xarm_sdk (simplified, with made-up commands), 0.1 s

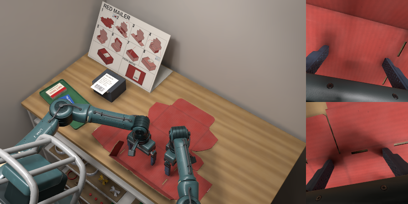R 575 -105 795, 0 0 -100, -100 -1 0, 100. L 521 31 795, 0 0 -100, 0 100 0, 110. Base. Camera -123 -514 2141, 51 39 -76, 62 -78 1
right.set_servo_cartesian([574.7, -105.4, 795.5, 179.8, -0.2, -89.3])
right.set_gripper_position(773)
left.set_servo_cartesian([520.9, 31.5, 794.8, -180.0, 0.3, 180.0])
left.set_gripper_position(849)
base.move(0.0, 0.0, 0.0)

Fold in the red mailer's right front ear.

right.set_servo_cartesian([567.8, -116.7, 835.9, 179.3, 0.1, -89.3])
right.set_gripper_position(500)
left.set_servo_cartesian([522.3, 31.4, 783.9, -179.9, 0.2, 179.9])
base.move(0.0, -0.1, 0.0)
